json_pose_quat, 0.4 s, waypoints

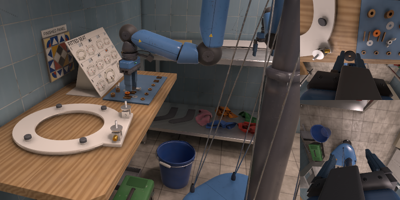R 270 -442 112, 0 0 -100, -57 -82 0, 94. L 319 425 99, 1 0 -100, 51 -86 1, 34. Base. Camera -577 928 509, 75 -50 -42, -56 -83 -2
{"right": {"position": [0.270, -0.442, 0.112], "rotation": [0.000, 0.955, -0.298, 0.001], "gripper": 0.094}, "left": {"position": [0.319, 0.425, 0.099], "rotation": [0.003, 0.964, 0.265, 0.003], "gripper": 0.034}, "base": [0.000, 0.000, 0.000]}

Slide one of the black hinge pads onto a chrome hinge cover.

{"left": {"position": [0.206, 0.521, 0.113], "rotation": [0.000, 0.964, 0.265, 0.000], "gripper": 0.000}}
